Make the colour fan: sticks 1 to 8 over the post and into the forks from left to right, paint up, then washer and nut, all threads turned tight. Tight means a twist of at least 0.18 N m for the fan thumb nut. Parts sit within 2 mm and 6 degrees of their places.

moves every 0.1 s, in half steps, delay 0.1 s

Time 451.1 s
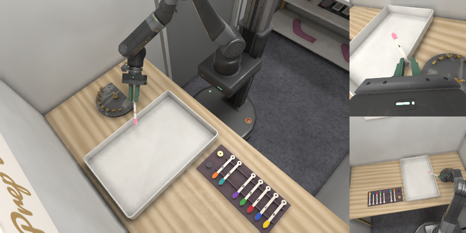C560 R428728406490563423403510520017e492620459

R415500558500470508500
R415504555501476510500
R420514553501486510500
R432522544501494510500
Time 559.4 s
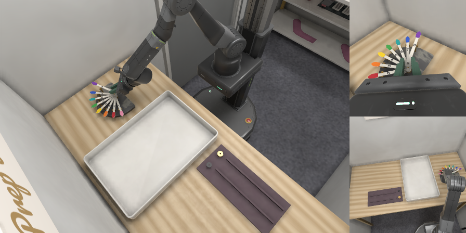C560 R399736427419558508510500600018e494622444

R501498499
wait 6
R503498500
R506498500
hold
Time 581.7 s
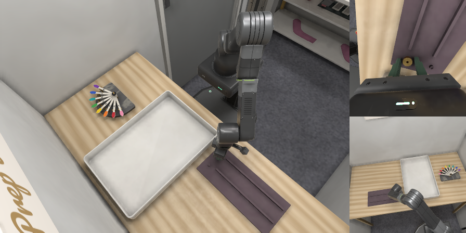C560 R533754342500600500458500409036e552626400

R500498503
R500498503500500500464
hold
hold
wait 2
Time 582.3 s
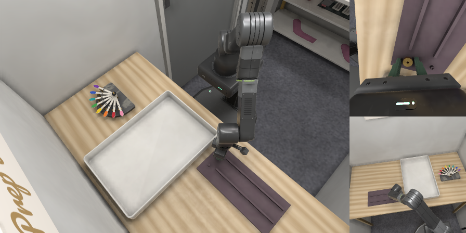C560 R533754342500600500458500409025e552626400

hold
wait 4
R500468503
R494436505500498500500
R477416516500484500500
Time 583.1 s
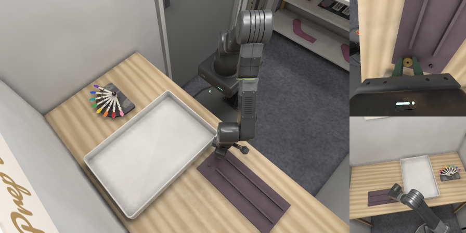C560 R533748342500600500458500409024e552623404

R458416528500468500500
R438428542500462500500
R425448551500460500500
R415466555500460500500
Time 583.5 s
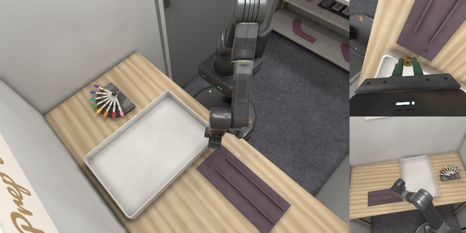C560 R521733350500600500483500401024e547615416

R410478559500460500500
R409486561501462501500
R408490559501462501500
R408496559501460501500
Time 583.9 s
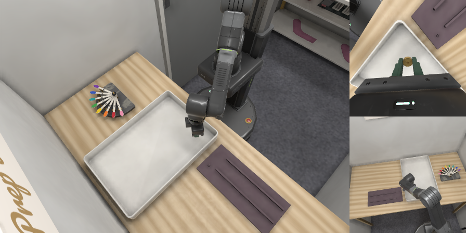C560 R501730362500600500512500401024e539612423

R409498561500460500500
R410498559500460500500
R410498559501460501500
R408500559500460503500
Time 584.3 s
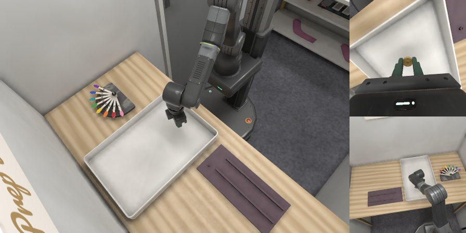C560 R481729375501600500541500409024e530612428

R408500559499460501500
R409498561500462500500
R410498559501462501500
R410498559501460501500
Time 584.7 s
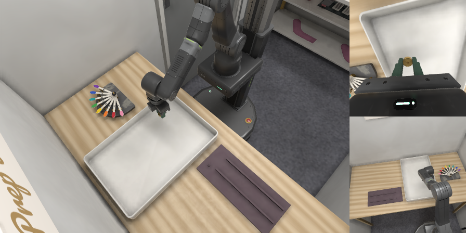C560 R461730388500600500566500425024e520613431

R410498559501460501500
R410498559499460501500
R410498559499460501500
R410500559501460501500
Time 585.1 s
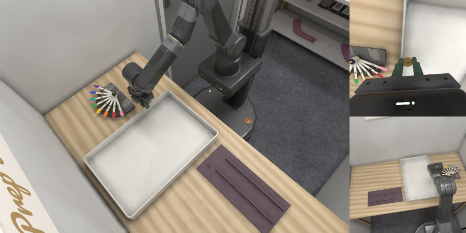C560 R442730401500600499585499448024e509617435

R409498558501460501500
R409498558500462500500
R410498559500462500500
R410500559501460501500
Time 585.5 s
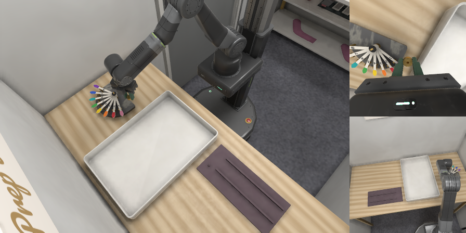C560 R422730413501600500597499474024e497623438

R412502558500460503500
R420512553499460501500
R431520546500460500500
R454528530501462501500
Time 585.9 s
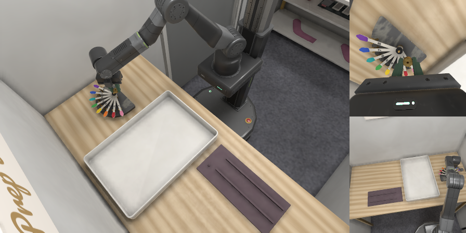C560 R404732425501600500600499504024e484631442

R478532515500460503500
R496520504500452503500
R501506501500444500500
R503498500500440500500
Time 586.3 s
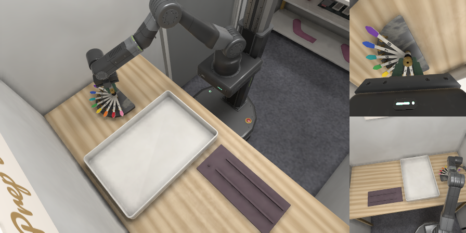C560 R401737427500600500592500539024e481634442

R503498500500444500500
R503496500499466501500
R501496499499488501500
R503498500500498500500
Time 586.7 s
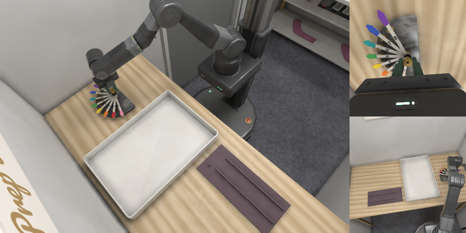C560 R401737427500600500578500562024e481634442

hold
hold
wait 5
R504498499
hold
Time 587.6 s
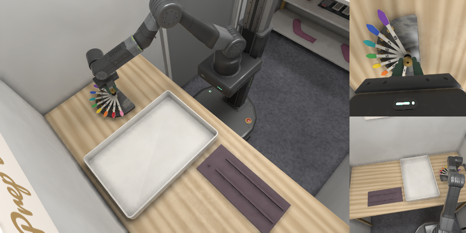C560 R401737427500600500578500562024e481634442

hold
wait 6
R501500499
R501506499
R503510500
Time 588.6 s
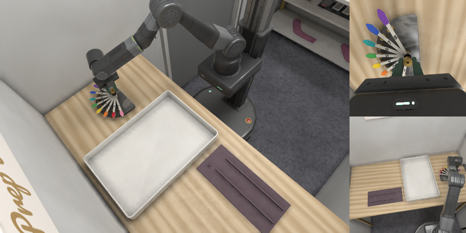C560 R401738427500600500578500562024e481634442

R503510500
R504510499
R504506499
hold
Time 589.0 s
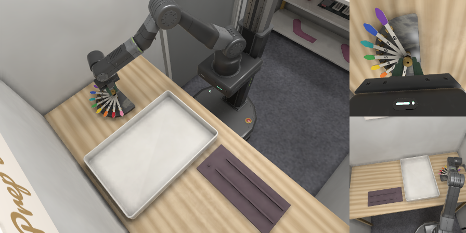C560 R401740427500600500578500562024e480635442

R503498500
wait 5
R503498497500544500500
R503498497500588500500
R503498497500606500500
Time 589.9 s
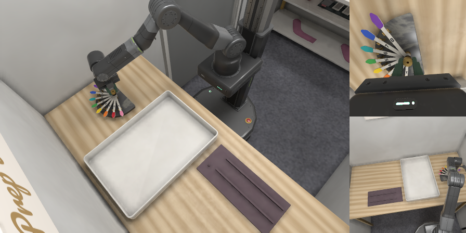C560 R401740427500600500594500535024e480635442

R501498499500606500500
R501498499500608500500
R501498499500608500500
R501498499500608500500
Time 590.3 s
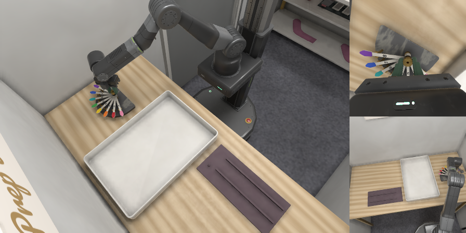C560 R401740427500600500591500458024e480635442

R501498499500608500500
R501498499500608500500
R501498499500608500500
R501498499500608500500
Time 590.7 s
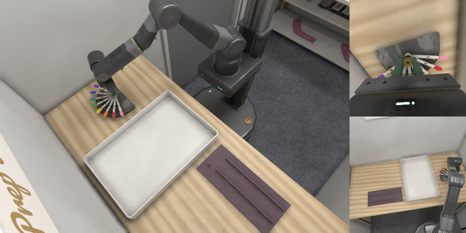C560 R401740427500600500533500406024e480635442

R500498500500608500500
R500498500500608500500
R500498500500608500500
R501498501500608500500
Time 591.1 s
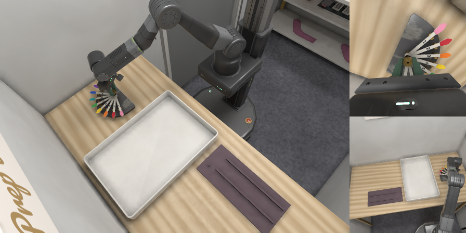C560 R401740426500600500455500411024e480635442

R501498501500608500500
R501498501501606499500
R501498501501606499500
R501498501500608500500
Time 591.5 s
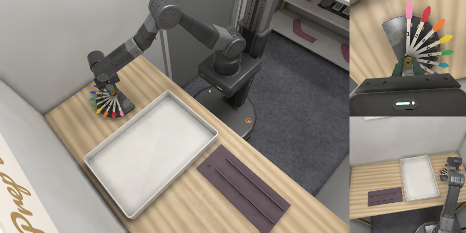C560 R401740426500600500405500469024e480635442

R501498501501608501500
R501498501501606499500
R501498501500606500500
R503498503500606500500
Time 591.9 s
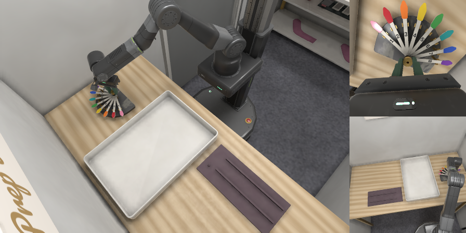C560 R401740426500600499412500547024e480635442

R503498503500600500500
R503498503501564499500
hold
hold
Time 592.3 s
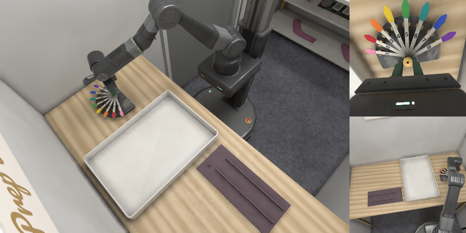C560 R401740426500600499444501583024e480635442

hold
R503498503501500501510
R503498503501500501509
hold
R503498500
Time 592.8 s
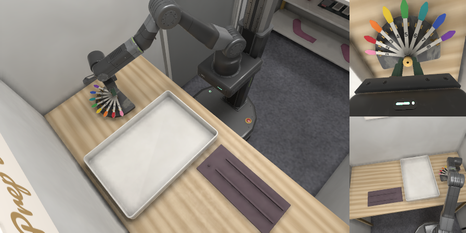C560 R401740427500600500444500583034e480635442

R503498497500474500500
R501498499500430500500
R503498500500398500500
R503498500500388500500
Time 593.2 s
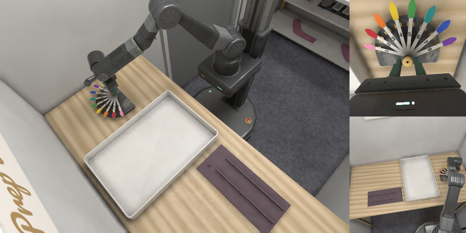C560 R401740427500600500420500559033e480635442

R503498500500388500500
R503498500500388500500
R503498500500388500500
R503498500500388500500
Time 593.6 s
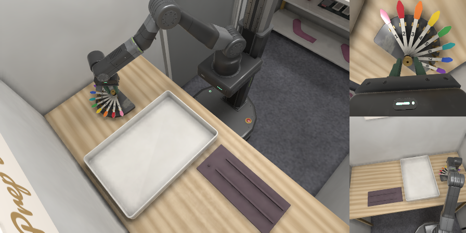C560 R401740427500600500402500480033e480635442

R503498500500388500500
R503498500500388500500
R503498500500388500500
R503498500500388500500
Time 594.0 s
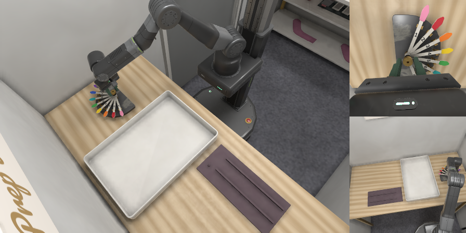C560 R401740427500600500449500414033e480635442

R503498500500388500500
R503498500500388500500
R500498500500388500500
R500498500500388500500
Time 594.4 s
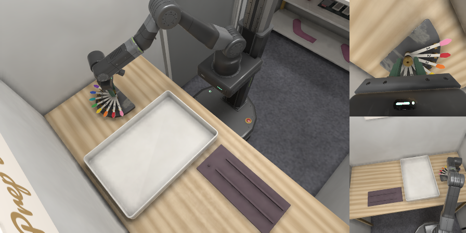C560 R401740427500600500530500405033e480635442

R503498500500388500500
R503498500500388500500
R503498500500388500500
R503498500500388500500
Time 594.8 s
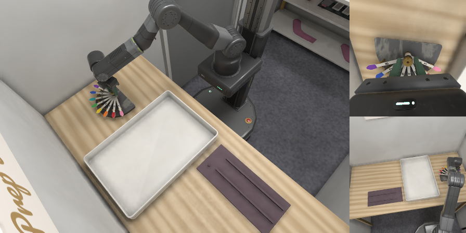C560 R401740427500600500591500458033e480635442

R503498500500388500500
R503498500500388500500
R503498500499388501500
R503498500499388501500
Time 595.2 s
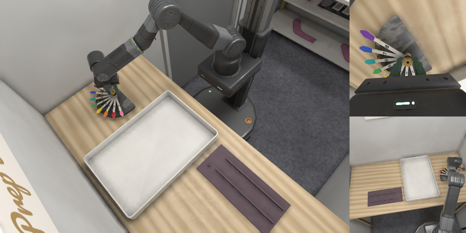C560 R401740427500600500592500540033e480635442

R503498500500388500500
R503498500500388500500
R501498499500412500500
R501498501500458500500
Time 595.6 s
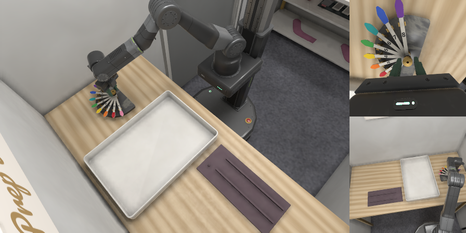C560 R401740427500600500534500594033e480635442

hold
R503498500
R503498500499500501467
hold
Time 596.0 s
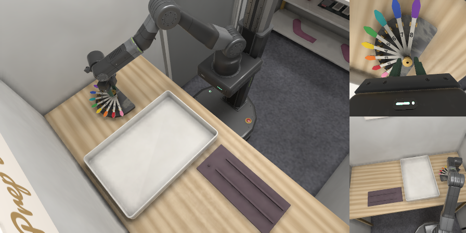C560 R401740427500600500524500597033e480635442

hold
hold
hold
R503498500
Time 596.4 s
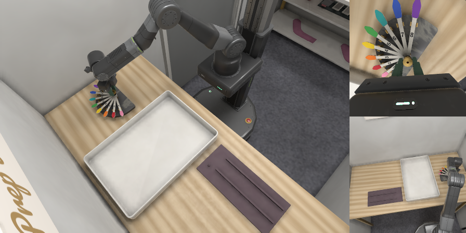C560 R401740427500600499524501597024e480635442

R503498500501524501500
R503498500503570500500
R503498500500602500500
R503498500500610500500
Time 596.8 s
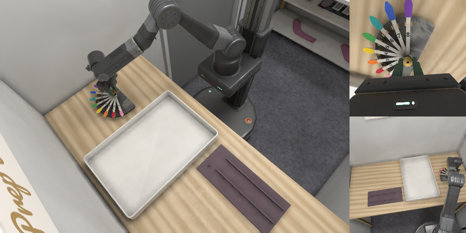C560 R401740427500600500555500584024e480635442

R503498500500612500500
R503498500500612500500
R503498500500612500500
R503498500500612500500
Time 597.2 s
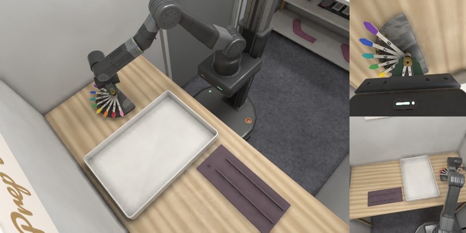C560 R401740427500600500599500516024e480635442

R501498499500612500500
R501498499500612500500
R500498500500612500500
R500498500500612500500
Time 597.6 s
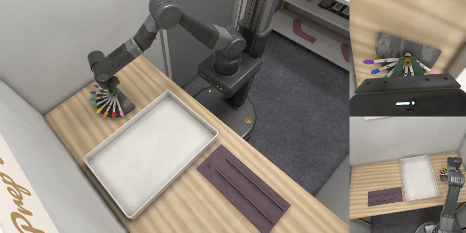C560 R401740427500600500578500437024e480635442

R500498500500612500500
R500498500500612500500
R500498500500612500500
R500498500500612500500
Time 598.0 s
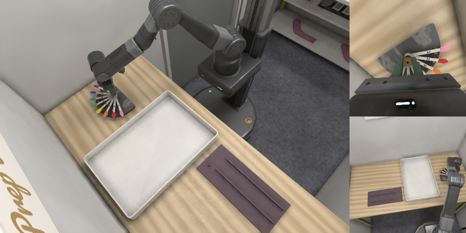C560 R401740427500600500506500400024e480635442

R500498500500612500500
R501498501500614500500
R501498501500614500500
R501498501500612500500
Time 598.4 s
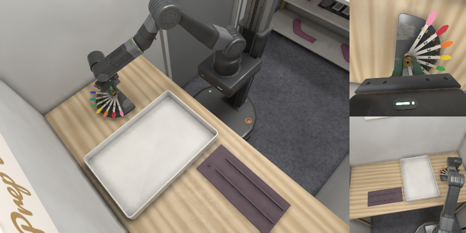C560 R401740427500600500430500429024e480635442

R501498501500612500500
R501498501500612500500
R501498501500612500500
R501498501501612499500
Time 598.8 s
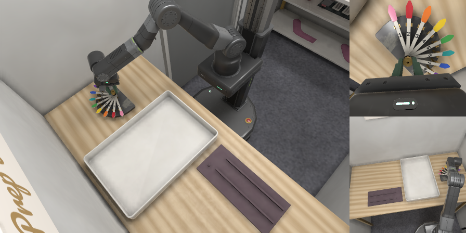C560 R401740426500600499400500504024e480635442

R501498501501612499500
R501498501500612500500
R501498501500588500500
R501498501500544500500
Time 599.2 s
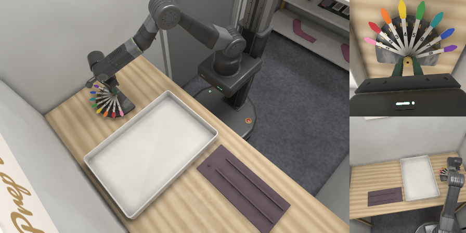C560 R401740427500600500435500576024e480635442

hold
hold
R501498501500498500510
R501498501500498500509
hold
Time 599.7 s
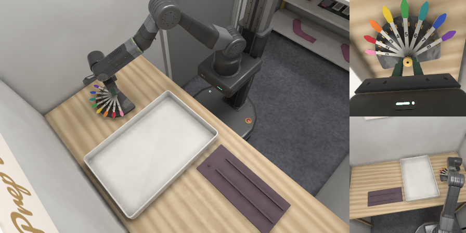C560 R401740427500600499444501583024e480635442

hold
R503498500
hold
R503498500500492500500
R503498500501454501500
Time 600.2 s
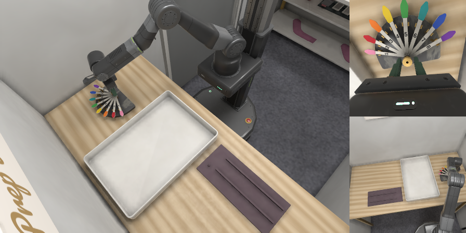C560 R401740427500600500443501582033e480635442

R503498500501412501500
R503498500500392500500
R503498500499388499500
R503498500500388500500
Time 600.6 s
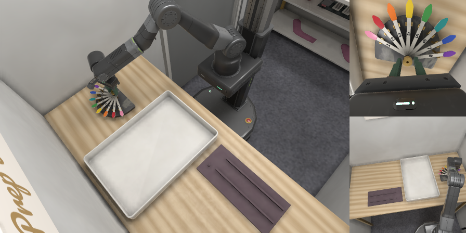C560 R401740427500600500405500532033e480635442

R503498500500388500500
R503498500500388500500
R503498500500388500500
R503498500500388500500
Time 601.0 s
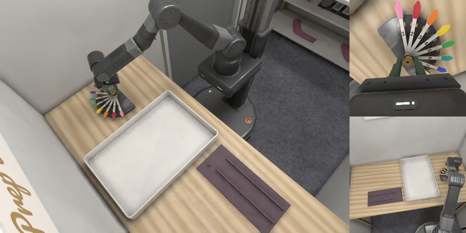C560 R401740427500600500413500451033e480635442

R501498499500388500500
R501498499500388500500
R503498500500388500500
R503498500500388500500
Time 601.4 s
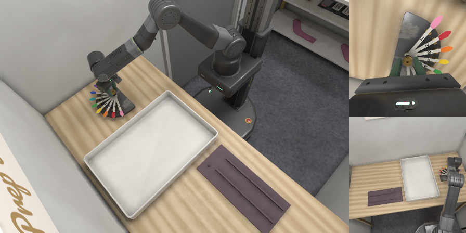C560 R401740427500600500478500402033e480635442

R503498500500388500500
R503498500500388500500
R503498500500388500500
R501498501500388500500
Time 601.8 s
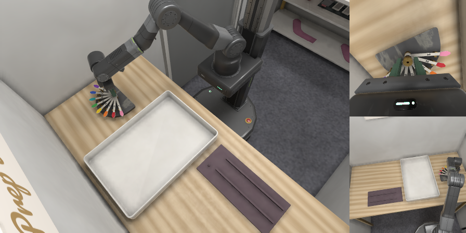C560 R401740427500600500558500419033e480635442

R501498501500388500500
R503498500500388500500
R503498500500388500500
R503498500500388500500
